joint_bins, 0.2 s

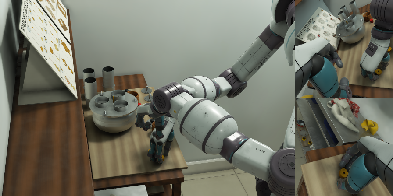R joints 40 11 -52 102 30 -73 -1, 553 185 32, 0 -1 -100, 52 85 -1, 32, tips 21 32 153, 34 84 154, 10 85 154. L joints 42 63 -31 118 70 -64 -2, 594 279 206, 0 0 -100, -74 67 0, 18, tips 24 -32 133, 25 -85 135, 9 -55 93. Torso joints 539. Base. Camera 452 1608 1174, 10 -85 -52, -99 -12 1

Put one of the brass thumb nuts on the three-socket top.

128 128 128 128 128 128 128 55 128 131 128 128 125 128 127 125 128 128 128 128 128 128 128 128 39 128 128 128 128 128 128 128 128 128 128 128 128 128
